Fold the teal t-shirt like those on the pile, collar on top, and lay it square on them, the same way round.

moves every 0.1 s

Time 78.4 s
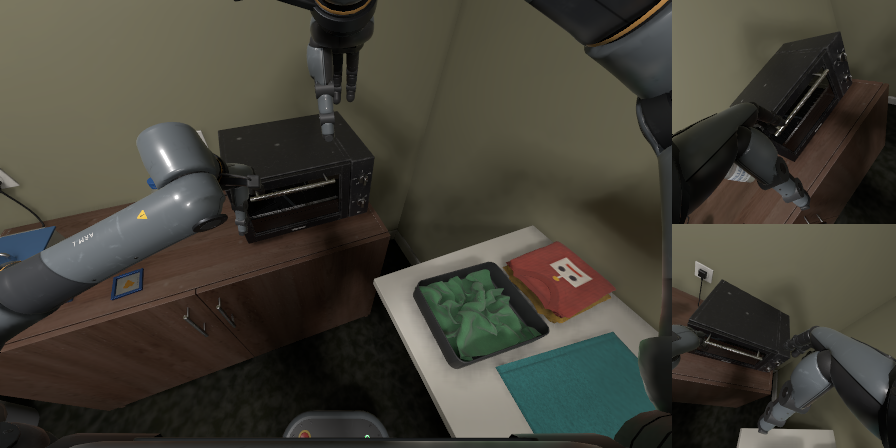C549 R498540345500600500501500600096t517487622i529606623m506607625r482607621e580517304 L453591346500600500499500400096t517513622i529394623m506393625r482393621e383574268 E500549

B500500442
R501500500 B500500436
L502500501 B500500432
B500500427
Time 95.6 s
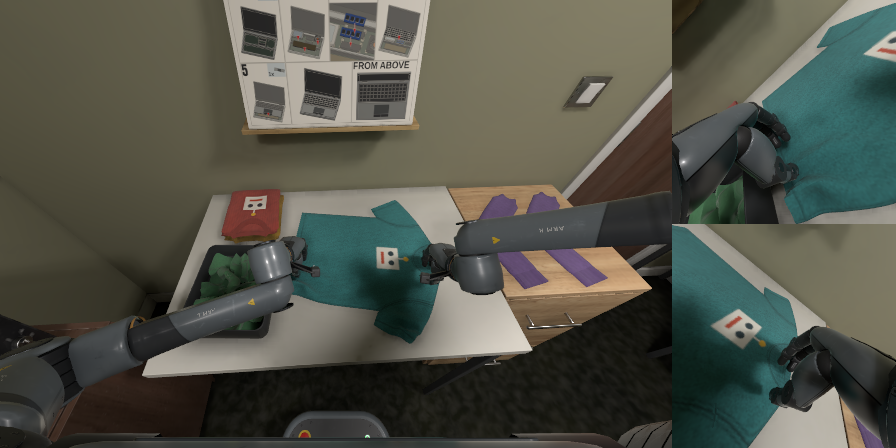C549 R564646337501600504507496600036t516520624i526573624m506573624r485573621e612531281 L473648346500600503492503400036t517479624i526427625m506427625r485427621e397596268 E500549

R499503493 L499506503501501500500e500498502
R499503494500501500500 L500506502
R500504495 L500504501500501500500
R500505495 L500503497
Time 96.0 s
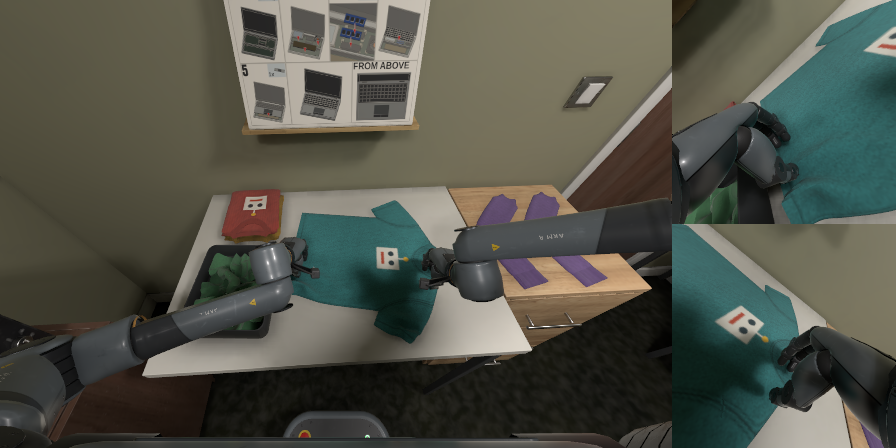C549 R564648334501600504508496600036t516520624i526573624m506573624r485573621e613533281 L473650347500600504491504400036t517479624i526427625m506427625r485427621e397596268 E500549

R500505496500501500500 L499503493
R499504497 L499502491
R499505497 L500502491
R500505498 L500502493
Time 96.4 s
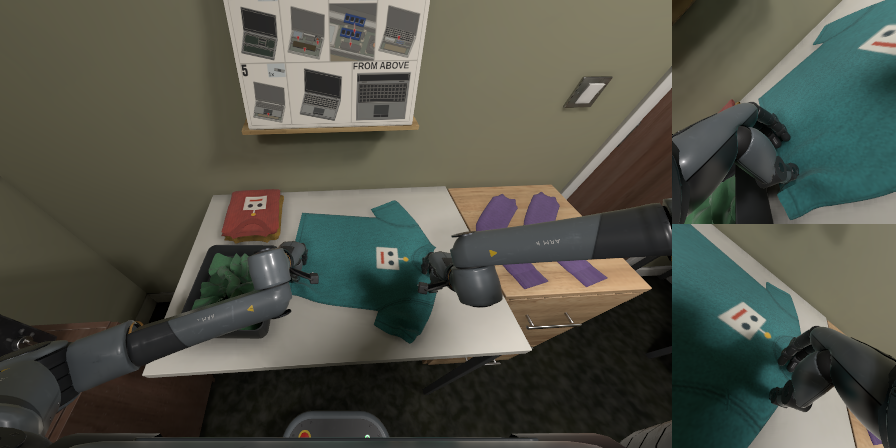C549 R564650333501600504509496599036t516520624i526573624m506573624r485573621e613534281 L473651344500600504491504401036t517479624i526427625m506427625r485427621e396596266 E500549

R501505499 L500503496
R500505499 L500503499
R500505499 L500503499
R500504500 L500503499
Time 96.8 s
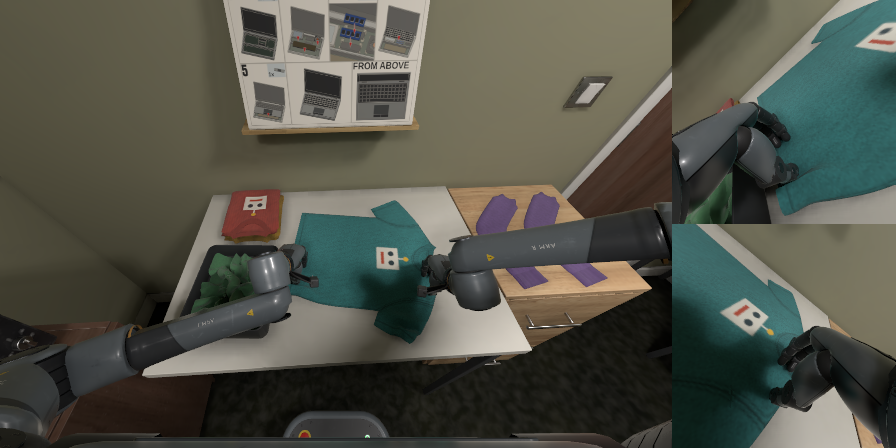C549 R564652332501600504509496599036t516520624i526573624m506573624r485573621e612536282 L473652343500600504491504401036t517479623i526427625m506427625r485427621e396596265 E500549

R500503500 L500503499
hold
R500502500
L500503500
Lt500502500
Rt501503500i500498500m500498500r500497500 Lt500498500i500503500m500503500r500502500
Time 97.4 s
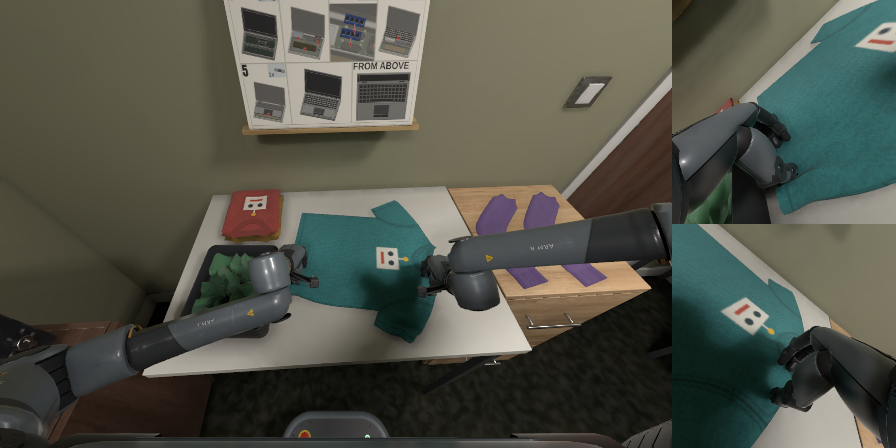C549 R564653332501600504509496600036t516521624i526573624m506573624r485573621e612536283 L473652343500600503491503401035t516478623i526427625m506427625r485427621e396596266 E500549

Rt501505500i500496500m500495500r500495500 Lt500496500i500505500m500505500r500505500
Rr500495500 Lm500505500
Rt500505500i500496500m500495500r500495500 Li500505500m500505500r500505500
Rt500504500i500496500m500495500r500495500 Lt501496500i500505500m500505500r500504500
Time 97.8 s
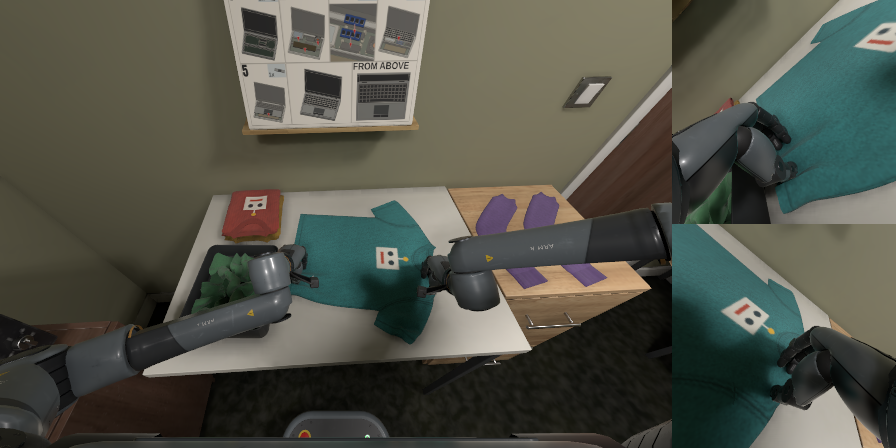C549 R564653332501600504509496600027t517525624i526569624m506568624r486568621e612536283 L473652343500600503491503401028t516476623i525432625m506432625r486432621e396596266 E500549

Rt500504500i500496500m500495500r500495500 Li499505500m500505500r500504500
Rt500504500i500496500m500495500r500495500 Lt501496500i499506500m500505500r500504500
Rt500505500i500496500m500495500r500495500 Lt500496500i499506500m500505500r500504500
Rt500505500i500496500m500495500r500495500 Lt500496500i499506500m500505500r500504500
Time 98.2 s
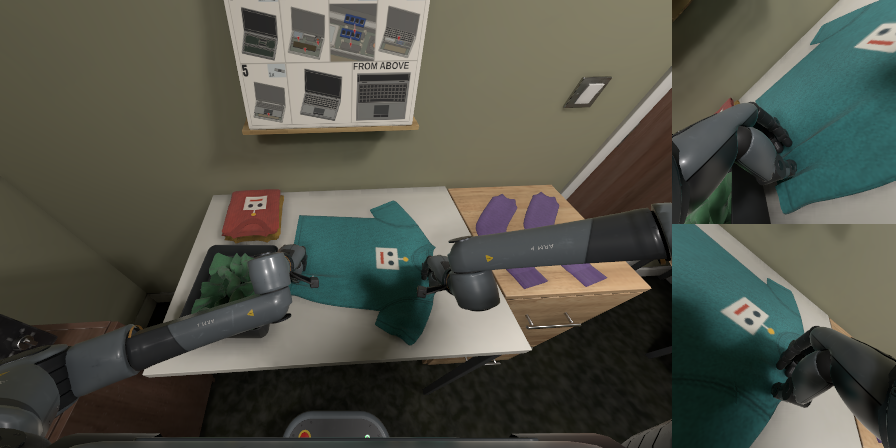C549 R564653332500600504509496600018t516529624i525564624m506562625r486561621e612536283 L473652343500600503491503401018t517473623i525439625m506438625r486437621e396596266 E500549

Rt500505500i500496500m500495500r500495500 Lt500496500i499506500m500505500r500504500
Rt500505500i500496500m500495500r500495500 Lt500496500i499507500m500505500r500505500
Rt500505500i500496500m500495500r500495500 Lt500495500i499507499m500505500r500505500
Rt501506500i500496500m500495500r500495500 Lt500495500i499508499m500506500r500505500
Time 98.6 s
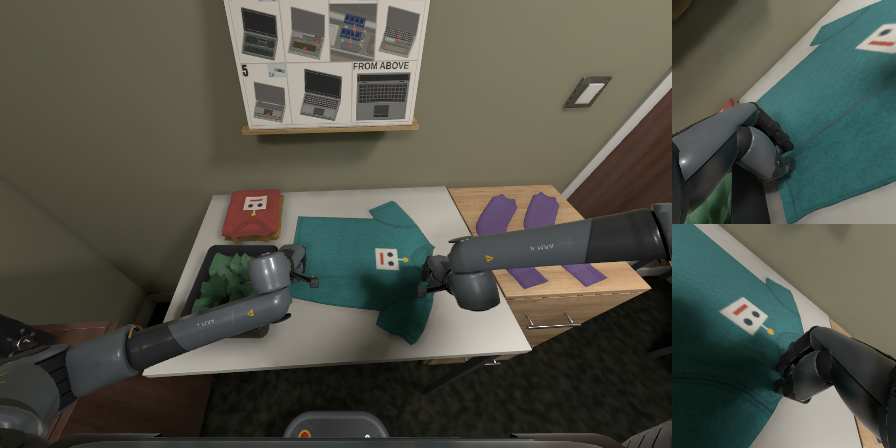C549 R564653332501600504509496600007t516534624i525559625m506556625r487555621e612536283 L473652343500600504491504401008t516469624i524446625m506444625r486442621e396596266 E500549

Rt501506500i500496500m500495500r500494500 Lt501495500i499507499m500506500r500505500
Rt500506500i500495500m500495500r501494500 Lt501494500m500506500r500505500
Rt500506500i500495500m500494500 Lt501494500m500505499r500505500
Rt500507499i499495500 Lt501491497i500505498m500503498r501506500
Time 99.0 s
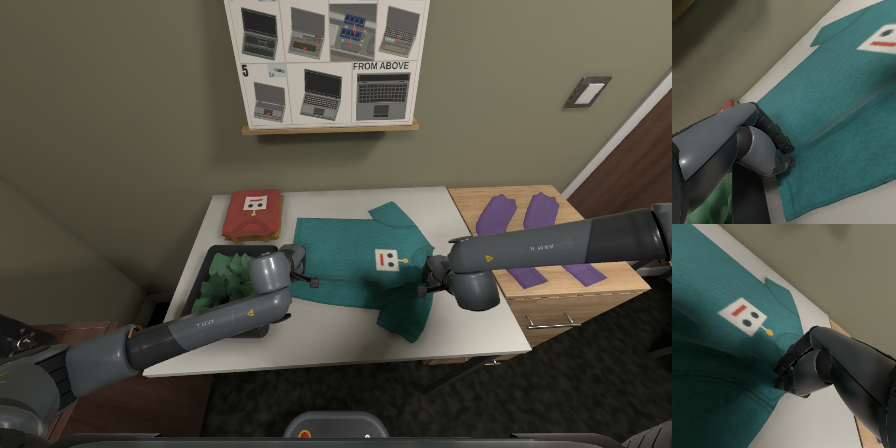C549 R564653332501600504509496599000t516538625i524554625m506551626r487548621e612536283 L473652343500600504490504401000t516467625i524450625m506449626r487448621e396596266 E500549

Rt500503499i499494499 Lt503477492i499513495m500507496
Rt500506498i500495499 Lt505465484i498520490m500511494
Rt502520493i499491496m500493496 Lt506463482i498523489m500512494
Rt504533486i499485493m500489494
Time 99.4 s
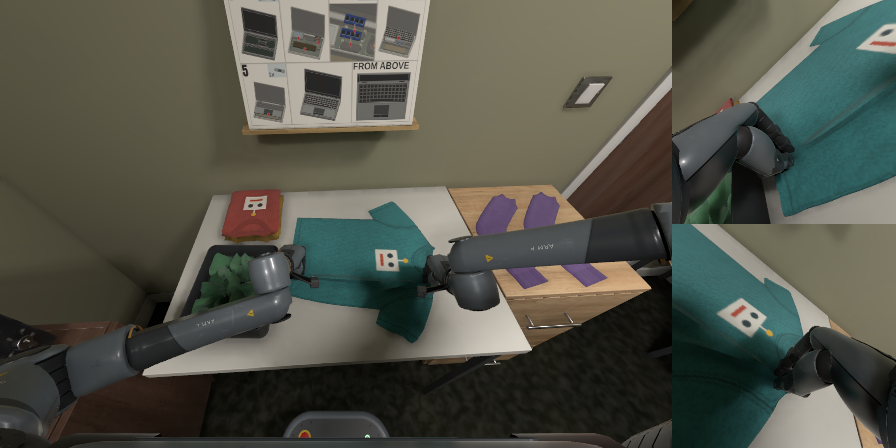C549 R564653333501600504509496599000t516537625i524552625m506550626r487548621e612536283 L473652343500600504490504401000t516464624i524451625m506451625r487453621e396596266 E500549

Rt506541479i498480489m500487492 Lt506464482
Lt506463482m500512494
hold
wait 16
R501498500499500500500 L499499500499500500500
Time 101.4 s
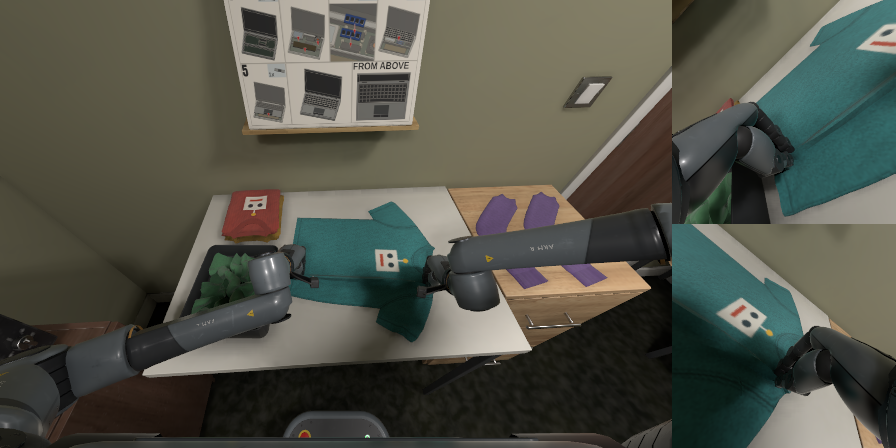C549 R564653332501600504509496599000t516540624i524551624m506550626r487548621e612536283 L473652343500600504491504401000t515464624i524451624m506451625r487453621e396596266 E500549

R501494500498500500500 L499495500
R501490501498499500500 L500491500499499500500m500513493
R501487501498499501500 L500487499498499500500
R501485500498499501500 L501484499498499500500t507464482
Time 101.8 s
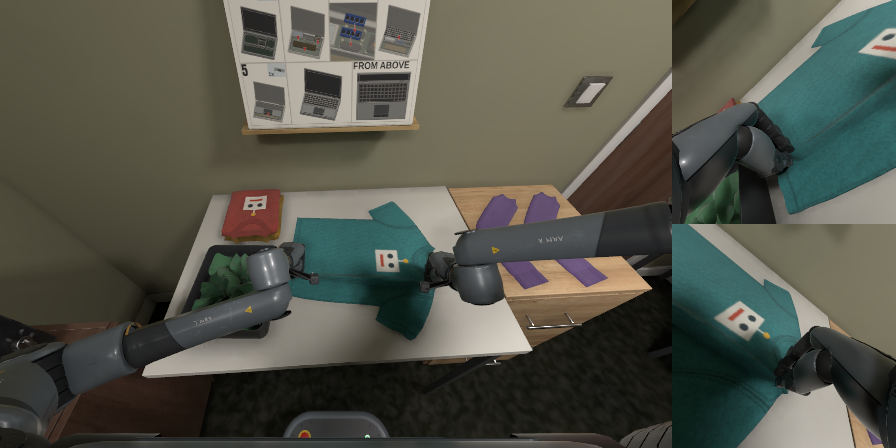C549 R564649332500600501508499600000t516541624i524551624m506550626r487548621e613533280 L473649342500600501491501400000t515463623i524451624m506451625r487453621e396595266 E500549

R501483500498499500500 L501483499498499500500
R502482501498499500500 L501482499498499500500
R502481501498499500500 L500481499498499500500
R501480501498499500500 L500480498497499501500e498492508
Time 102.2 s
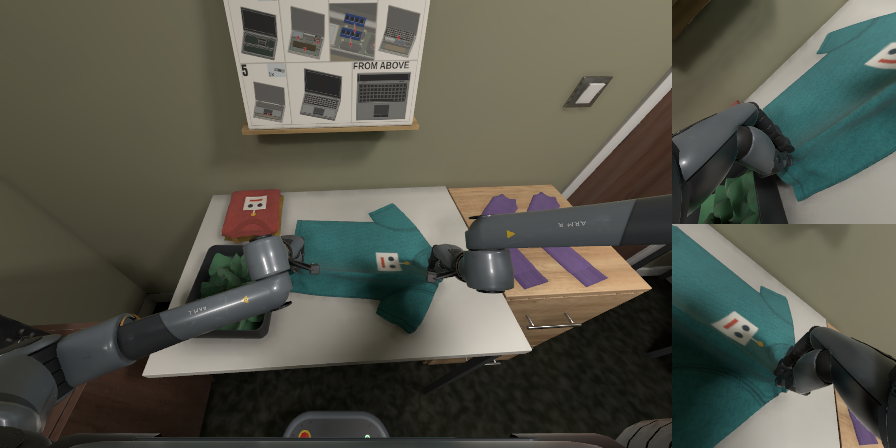C549 R565641332500600499507501600000t516542624i524551624m506550626r487548621e615527276 L473641342500600499493499400000t514463623i524452624m506450625r487453621e395594268 E500549

R502480501497499500500e506493485 L501481497e498492508
R502481501 L501481497498499500500
R502482501498499500500 L502481497498499500500
R502482501498499501500 L501482497498499500500
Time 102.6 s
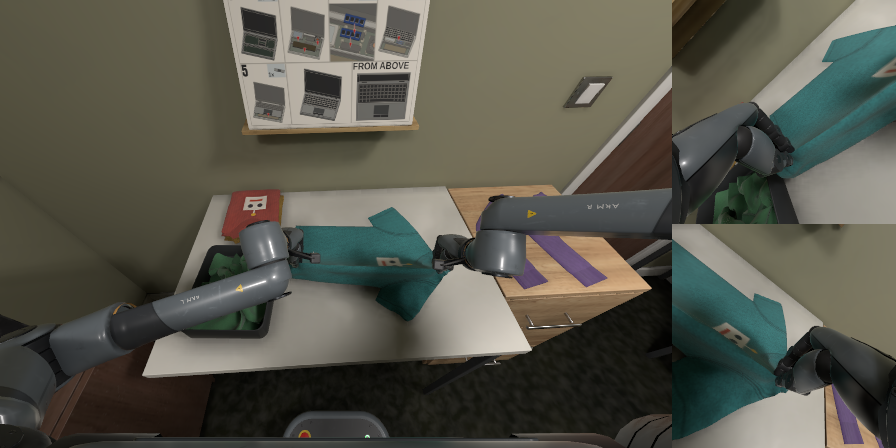C549 R565633333500600495505505600000t516542624i524551624m506550626r487548621e617524270 L474633341500600495494495400000t514463623i524452624m506450625r487453621e395591271 E500549

R502483501498500501500 L501483497498500500500
R502485501498500500500 L501484497498500501500
R502486500498499500500 L501486496498499501500
R502488501 L501489497498499500500
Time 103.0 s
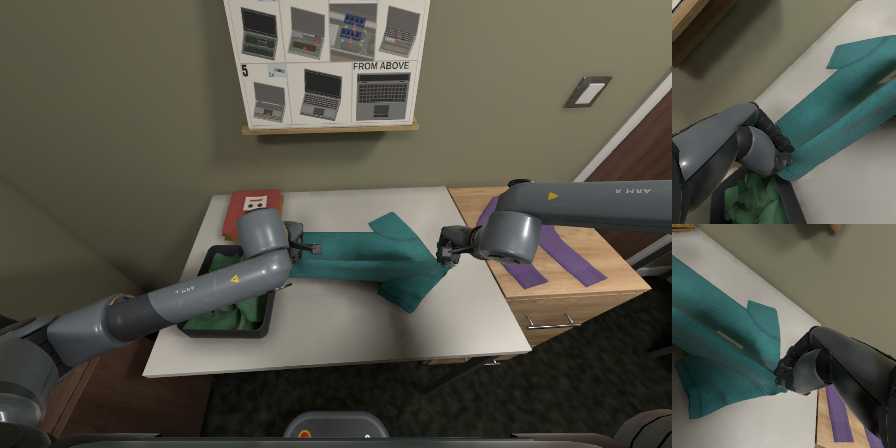C549 R566626333500600492504508600000t516542624i524551624m506550626r487548621e618522265 L474626339499600492495492400000t514463623i524452624m506450625r487453621e395590273 E500549

R501491500499500500500 L501491498
R501495500 L500495499
hold
R500500500 L500500500
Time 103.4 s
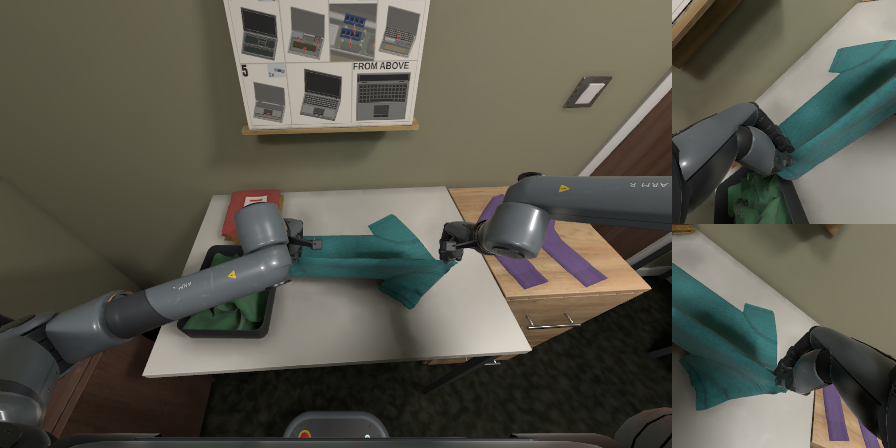C549 R567623333500600492504508600000t516542624i524551624m506550626r487548621e619521263 L475624338499600491496491400000t514463623i524452624m506450625r487453621e395589274 E500549

hold
hold
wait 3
R500496499499500500500 L500496499499500500500
R500491499 L500491498
